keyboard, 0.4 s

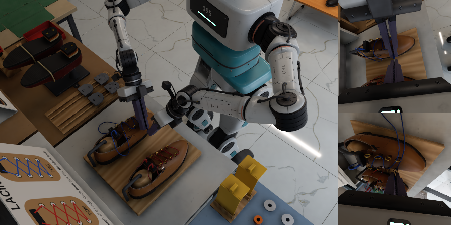R -138 979 620, 17 79 -59, 66 35 66, 6. L -108 975 593, -52 85 5, 65 36 66, 2. Base. Camera 1071, -4 82 57, 100 4 0

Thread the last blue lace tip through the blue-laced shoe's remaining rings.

R> x5 L> z13
